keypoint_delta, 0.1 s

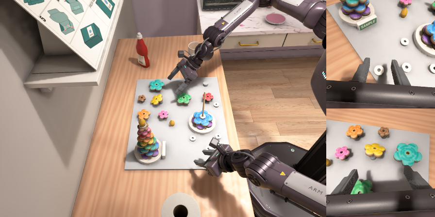R -5 771 784, -68 71 -21, -29 0 96, 96. L 88 790 402, -53 70 47, 67 0 75, 44. Camera 856, -6 77 64, 100 7 0

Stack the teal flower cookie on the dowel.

R460501525489500510506500515 L500500500
